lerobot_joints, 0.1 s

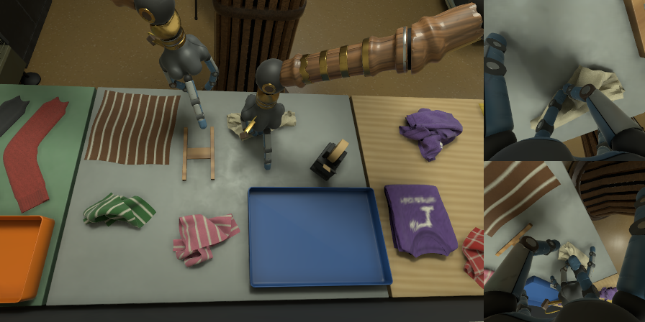R joints 75 75 -126 138 57 -66 -30, 383 -208 141, 0 25 -97, -17 96 24, 31, tips 0 -25 179, 146 0 157, 0 25 179, -146 0 158. L joints 14 80 -131 107 64 -56 -153, 465 -13 20, 0 0 -100, 20 -98 0, 0, tips 0 10 180, 133 0 168, -1 -8 180, -133 0 168. Torso joints 478. Base. Camera 890 -125 800, -37 7 -93, 1 100 7
{"right_j1.pos": 75.4, "right_j2.pos": 75.2, "right_j3.pos": -125.9, "right_j4.pos": 138.5, "right_j5.pos": 57.4, "right_j6.pos": -65.9, "right_j7.pos": -29.8, "right_grip.pos": 16, "right_thumb_x.pos": 0.0, "right_thumb_y.pos": -25.1, "right_thumb_z.pos": 179.0, "right_index_x.pos": 145.7, "right_index_y.pos": 0.2, "right_index_z.pos": 157.5, "right_middle_x.pos": 0.2, "right_middle_y.pos": 25.1, "right_middle_z.pos": 178.9, "right_ring_x.pos": -146.0, "right_ring_y.pos": -0.2, "right_ring_z.pos": 157.6, "left_j1.pos": 14.0, "left_j2.pos": 80.1, "left_j3.pos": -131.0, "left_j4.pos": 107.2, "left_j5.pos": 64.5, "left_j6.pos": -55.6, "left_j7.pos": -153.4, "left_grip.pos": 0, "left_thumb_x.pos": 0.0, "left_thumb_y.pos": 9.6, "left_thumb_z.pos": 180.0, "left_index_x.pos": 132.5, "left_index_y.pos": 0.0, "left_index_z.pos": 167.7, "left_middle_x.pos": -0.7, "left_middle_y.pos": -7.9, "left_middle_z.pos": 179.9, "left_ring_x.pos": -132.5, "left_ring_y.pos": -0.1, "left_ring_z.pos": 167.6, "t1.pos": 478.2, "forward.pos": 0.0, "left.pos": 0.0, "turn_left.pos": 0.0}

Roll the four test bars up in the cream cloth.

{"right_j1.pos": 75.4, "right_j2.pos": 75.2, "right_j3.pos": -125.9, "right_j4.pos": 138.5, "right_j5.pos": 57.4, "right_j6.pos": -65.9, "right_j7.pos": -29.8, "right_grip.pos": 16, "right_thumb_x.pos": 0.0, "right_thumb_y.pos": -25.4, "right_thumb_z.pos": 179.3, "right_index_x.pos": 145.7, "right_index_y.pos": 0.2, "right_index_z.pos": 157.3, "right_middle_x.pos": 0.0, "right_middle_y.pos": 25.7, "right_middle_z.pos": 179.1, "right_ring_x.pos": -145.0, "right_ring_y.pos": -0.3, "right_ring_z.pos": 158.2, "left_j1.pos": 14.0, "left_j2.pos": 79.9, "left_j3.pos": -131.2, "left_j4.pos": 106.9, "left_j5.pos": 64.4, "left_j6.pos": -55.5, "left_j7.pos": -153.5, "left_grip.pos": 0, "left_thumb_x.pos": 0.0, "left_thumb_y.pos": -17.7, "left_thumb_z.pos": 161.8, "left_index_x.pos": 124.5, "left_index_y.pos": 0.0, "left_index_z.pos": 172.7, "left_middle_x.pos": 0.2, "left_middle_y.pos": 28.6, "left_middle_z.pos": 150.8, "left_ring_x.pos": -124.5, "left_ring_y.pos": -0.1, "left_ring_z.pos": 172.6, "t1.pos": 478.0, "forward.pos": 0.1, "left.pos": 0.0, "turn_left.pos": 0.0}
